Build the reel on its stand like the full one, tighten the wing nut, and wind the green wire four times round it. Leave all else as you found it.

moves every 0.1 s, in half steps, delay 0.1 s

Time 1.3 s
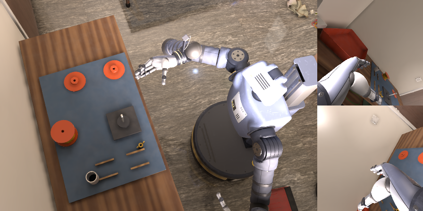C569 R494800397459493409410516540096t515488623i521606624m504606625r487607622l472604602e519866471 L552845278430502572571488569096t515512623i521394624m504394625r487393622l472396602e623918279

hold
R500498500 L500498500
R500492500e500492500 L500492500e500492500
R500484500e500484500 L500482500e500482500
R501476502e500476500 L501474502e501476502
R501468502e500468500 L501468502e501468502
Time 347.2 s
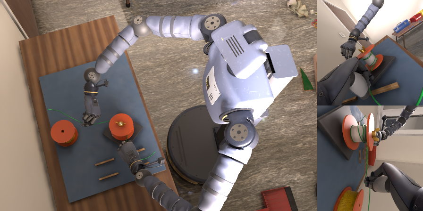C569 R419863370442561446562490422000t517544625i525550625m506547625r490543556l478542551e484815468 L468882348476588541544547424000t521455581i517452624m506457575r490460566l477462560e539812264

hold
hold
L499502503
hold
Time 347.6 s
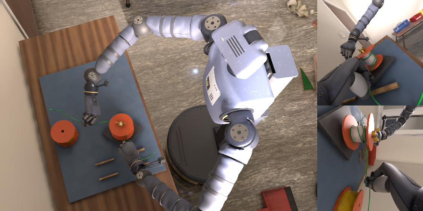C569 R419863370442561446562490422000t517544625i525550625m506547625r490543556l478542551e484815468 L468882348476588541544547424000t521455581i517452624m506457575r490460566l477462560e539812264

hold
hold
L505490497500498500500
L511480495500496500500
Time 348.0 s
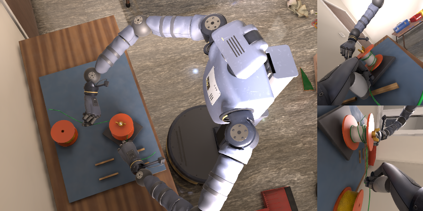C569 R419863370442561446562490422000t517544625i525550625m506547625r490543556l478542551e484815468 L468881348476588540545547424000t521455581i517452624m506457575r490460566l477462560e540811264

L516468492500492500500
L518458487500490500500
L516452474
R501500493502500499500 L511448459502500499500
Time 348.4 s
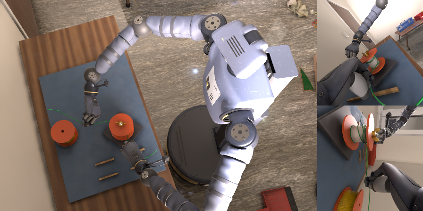C569 R419863370442561446562490422000t517544625i525550625m506547625r490543556l478542551e484815468 L472873345474588539549547427000t521455581i517452624m506457575r490460566l477462560e545805259

R511500454511502490500 L505444442503504501500
R525500414520502481500 L500440428503508501500
R541498402523500480500t499513495m499495497 L499440418503510501500
R555498408522496482500t499511496m499495498 L500444415503510501500
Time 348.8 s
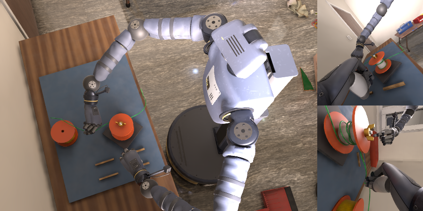C569 R425863355450573454561492421000t517544625i525549625m506547625r490543556l478542551e479807454 L472860330475587542545549425000t521455581i517452624m506457575r490460566l477462560e554795255

R569498423519490484500 L503452416503508501500
R578498437516484488500m500496498 L502460414
R589498454511478495500 L504466409
R596496468504474500500t499512496 L504472409
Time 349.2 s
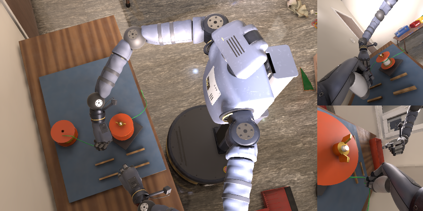C569 R442864341461582459569496428000t517543625i525549625m506546625r490543556l478542551e477800443 L473850310476587544542550424000t521455581i517452624m506457575r490460566l477462560e562791253

R598496487498470505500 L504478427
R597498506495466507500t499513495m500495497 L504484449
R588498524491466509500t499515495i496492497 L501492475
R573498531488468508500t500517494i496491497m499493496
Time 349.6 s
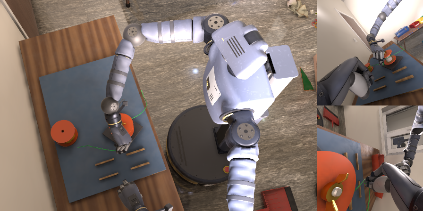C569 R463863341468579448584499446000t517543625i525549625m507546625r490543556l478542551e477800448 L473847298476587544542550424000t521455581i517452624m506457575r490460566l477462560e566790252

R541500520491480504500t500519492i496490496
R513500505t500521491i496489495m498491494
R502500499500498500500t500519492i496490496m499492495
Rt499512495i497493497m499495497
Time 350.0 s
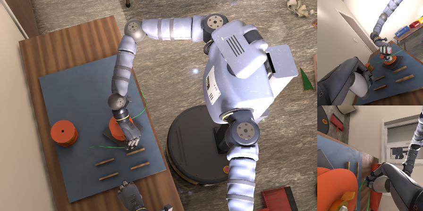C569 R469863343471576442589499454000t517544625i525549625m507547625r490543556l478542551e478802452 L473847298476587544542550424000t521455581i517452624m506457575r490460566l477462560e565790252

Rt499511496
R500498500m500496498 L501498502
Ri497494498
hold
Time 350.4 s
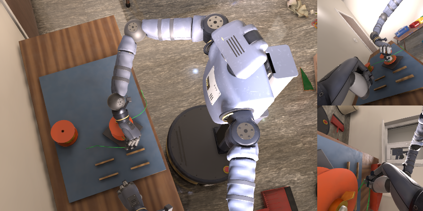C569 R469863343471576442589499455000t516544625i526550626m505546625r490543556l478542551e478802452 L473847298476587544542550424000t521455581i517452624m506457575r490460566l477462560e565790252

R501500497 L502498499
hold
hold
hold
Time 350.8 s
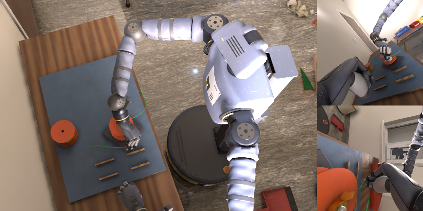C569 R469863343471576442589499455000t516544625i525550626m505546625r490543556l478542551e478802452 L473847298476587544542550424000t521455581i517452624m506457575r490460566l477462560e566790252

R538500501491488504500
R576500505484474508500
R583500528479470508500t500514495i497492497m500495497
R573498553477470507500t500516495m500494497
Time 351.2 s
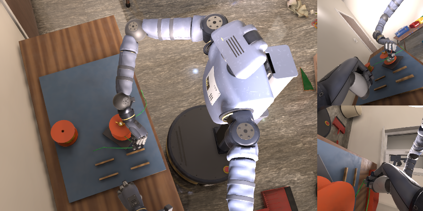C569 R480863345477569431595500468000t516543625i525549625m505546625r490543556l478542551e479806458 L473847298476587544542550424000t521455581i517452624m506457575r490460566l477462560e566790252

R560500575474472506500t501518493i496491496m500494496
R546500589473474504500t501521491i496491496m499493495
R527500600472478503500t501525490i495489495m499491494
R513500598473482500500
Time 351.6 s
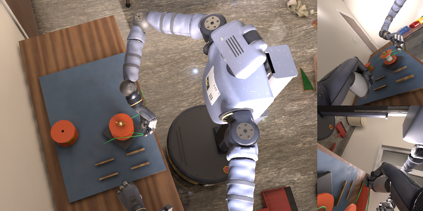C569 R490862363489553416599500487000t515544625i524549625m504545624r490543556l478542551e489816479 L473847298476587544542550424000t521455581i517452624m506457575r490460566l477462560e566790252

R502500562484492499500
R499502521t503524490m501491495
R500502500i497487494
Rt502517494i499490496m501493497
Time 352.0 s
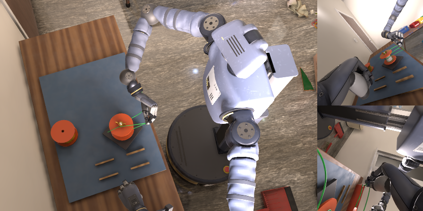C569 R490862371492546412600499490000t516545625i522551626m506546625r490543556l478542551e494819486 L473847298476587544542550424000t521455581i517452624m506457575r490460566l477462560e566790252

Rt500512496i500491497m500495498
Rt500512496
hold
hold
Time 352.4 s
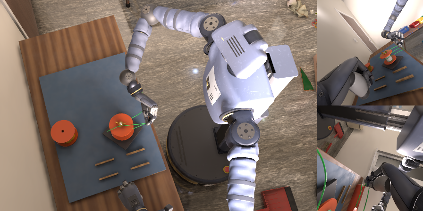C569 R490862371492547412600499490000t517544625i525550626m507547626r490543556l478542551e494819486 L474847298476587544542550424000t521455581i517452624m506457575r490460566l477462560e566790252

R496500515494492510500
R492498529486486522500
R490498529486488527500t499514495m498494496
R489500528486488527500t499512496m498495497
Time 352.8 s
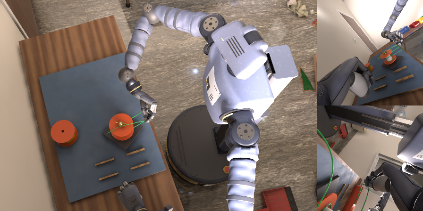C569 R489861375493539408599512497000t517545625i525550626m507547626r490543556l478542551e496819489 L473847298476587544542550424000t521455581i517452624m506457575r490460566l477462560e566790252

R483502533486492522500
R473502540488496512500m500495497
R465500542488502504500
R460504542491506500500
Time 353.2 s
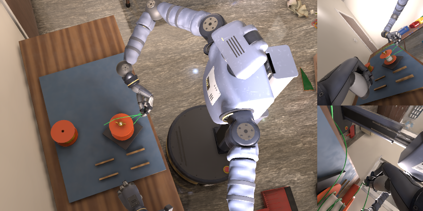C569 R483861383492529405597522499000t517545625i525550626m506547626r490543556l478542551e500820494 L473847298476587544542550424000t521455581i517452624m506457575r490460566l477462560e566790252

R453504536494510496500e510494515
R448504530496514496500
R446506522498516496500
R447508515500518496500
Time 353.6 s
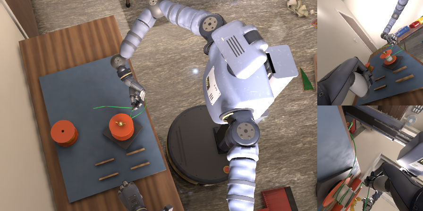C569 R472863390484526405597520489000t517545625i525550626m506547626r490543556l478542551e502819496 L473847298476587544542550424000t521455581i517452624m506457575r490460566l477462560e566790252

R445508507502522495500
R445508501506526495500t499513495
R445506489510530493500t500516494i496490496m499493496
R452506484512528492500t500518493i496489496m499492495
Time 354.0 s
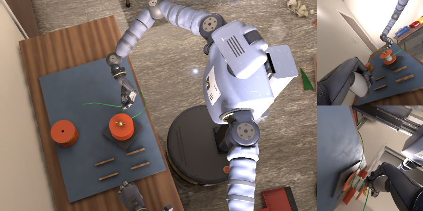C569 R459864390468531410595516472000t517545625i525550626m506547626r490543556l478542551e500820495 L474847298476587544542550424000t521455581i517452624m506457575r490460566l477462560e566790252

R471504490509518496500t500520492i495488495
R488502499t500522491m498490494
Rt500524490i494487495
R497500504
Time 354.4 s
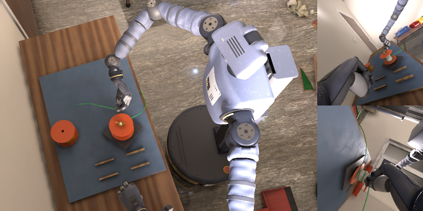C569 R455865388462535414593515465000t517545625i525550626m508547626r490543556l478542551e499819494 L474847298476587544542550424000t521455581i517452624m506457575r490460566l477462560e566790252

hold
Ri494486494m497489493 L498500501
hold
hold
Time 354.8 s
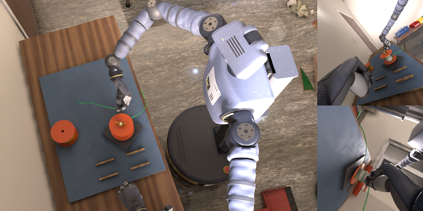C569 R455865388462535414592515465000t516546625i525551626m506547626r490543556l478542551e499819494 L473847298476587544542550424000t521455581i517452624m506457575r490460566l477462560e566790252

hold
Rt501522491i496487494m499490494
Rt500508496i498496498m500501497r500499502l501499502
Rt499486500i499511500m500513501r500499504l501497504
Rt497475500i498519499m501522500r500497509l501498507
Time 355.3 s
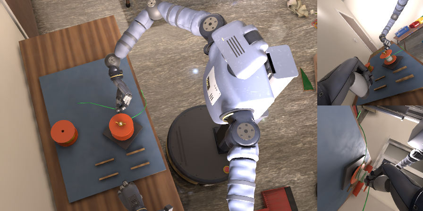C569 R455865388462535414592515465000t517547624i526553626m507549625r490543557l478541552e499819494 L473847298476587544542550424000t521455581i517452624m506457575r490460566l477462560e566790252

Rt498473501i498520499m500522501
Rt499477499m500516499l500500504
Rt500492500i499506500m499506500r500500502
Rt500498500i500501500
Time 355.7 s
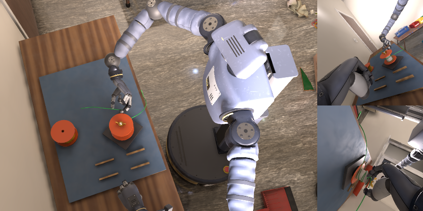C569 R455865389462535414592515465038t515520624i524574625m506572625r490540565l479540558e499819494 L473847298476587544542550424000t521455581i517452624m506457575r490460566l477462560e566790252

Ri500499500r500500501l500500501
Rt500502500
hold
hold
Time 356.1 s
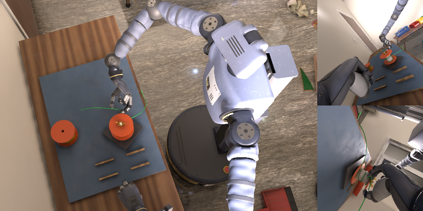C569 R455865389462535414592515465038t515520624i524573625m506573625r490540566l478539560e499819494 L473847298476587544542550424000t521455581i517452624m506457575r490460566l477462560e566790252

R501500502
R500500509
R499498516
R499498525
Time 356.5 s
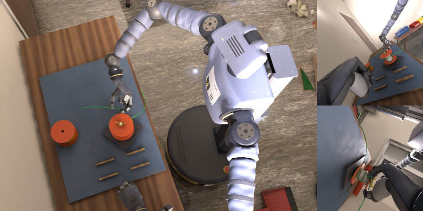C569 R455865390462535414592515465037t515521624i524573625m506573625r490540566l478539560e500819495 L473847298476587544542550424000t521455581i517452624m506457575r490460566l477462560e566790252

R501498533
R499496538i500499500
R498492546
R499486556i500496500
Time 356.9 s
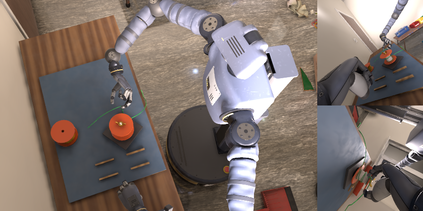C569 R455864397462535414592515465038t515521624i524574626m506573626r490540566l478539560e503817499 L473847298476587544542550424000t521455581i517452624m506457575r490460566l477462560e566790252

R500480567499500498500i500499500
R504474572500500496500
R510466573503500492500
R516458577505500488500
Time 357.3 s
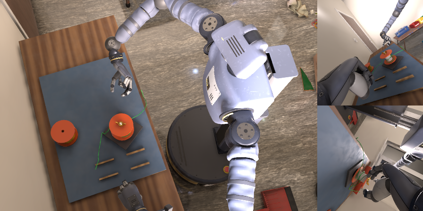C569 R456859412462536415593513464037t515521624i524572626m506573626r490540566l478539560e510812508 L473847298476587544542550424000t521455581i517452624m506457575r490460566l477462560e566790252

R522452581507502483500
R525450581506502481500
R525450581506500481500
R523450582508500480500
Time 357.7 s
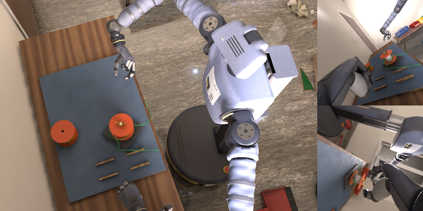C569 R461849430466545417593503464037t515521624i524572626m506573626r490540566l478539560e519803516 L473847298476587544542550424000t521455581i517452624m506457575r490460566l477462560e566790252

R522454576507502483500
R516464559505502487500
R511476541504500489500
R505490520
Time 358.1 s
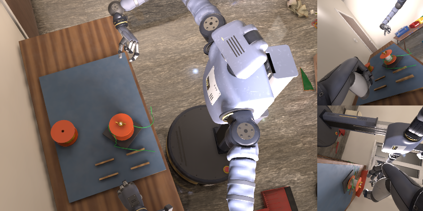C569 R465840445471552420593494463037t515521624i524572626m506573626r490540566l478539560e526798520 L473847298476587544542550424000t521455581i517452624m506457575r490460566l477462560e566790252

hold
R499500498
hold
Li500499501
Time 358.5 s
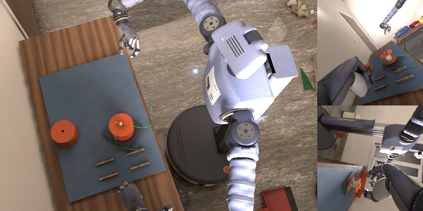C569 R466839447472553420592493463037t515521624i524572626m506573626r490540566l478539560e526798520 L473847298476587544542550424000t521455581i517452624m506457575r490460566l477462560e566790252

Lt500501511i499488503m500500506
Lt498511531i500468505m499495525
Lt496536543i503453502m499471545l501500500
Lt495552532i504455497m499448543
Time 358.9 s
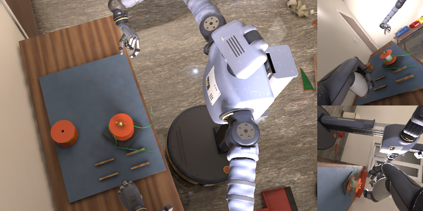C569 R466839447472553420593493463037t515521624i524572626m506573626r490540566l478539560e526798520 L473847298476587544542550424012t519465610i517423629m505452600r490460566l478461560e566790252

Lt496545513i506471495m499447525
Lt498526499i505487496m502463506
Lt499511498m502482500
Lt500505499l501499500
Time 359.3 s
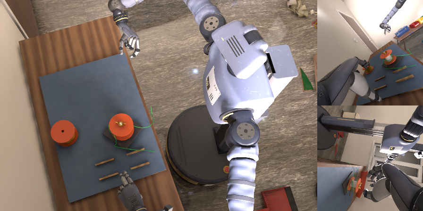C569 R466839447472553420593493463037t515521624i524572626m506573626r490540566l478539560e526798520 L473847298476587544542550424096t515510623i523398626m506397625r490460566l478462560e566790252

hold
hold
hold
L508504516494514505500t500489502i500503500m500506500
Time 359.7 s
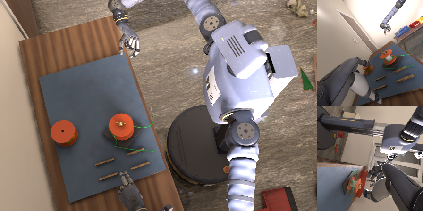C569 R466839447472553420593493463037t515521624i524572626m506573626r490540566l478539560e526798520 L473847298476587544542550424096t515513623i524399626m507394626r490460566l479461560e566790252

L515510535487528509500t500484502i500509500m500512500
L518512540485532510500t500485501
L518512536485532510500t500490500m500511500
L519512533485530510500t500491500i500506499m500512500
